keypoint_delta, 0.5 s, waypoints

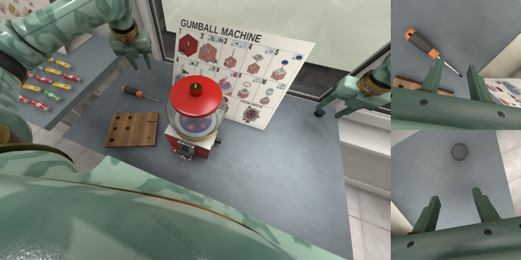R 483 387 275, 3 100 6, 84 0 -54, 54. L -201 329 439, -5 98 21, 99 2 14, 40. Base. Head 21 63. Camera 479, 0 89 45, 100 0 0

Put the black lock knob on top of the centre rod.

R560545550483500474497501500 L500500500500501501500501501 B500500500 E500500
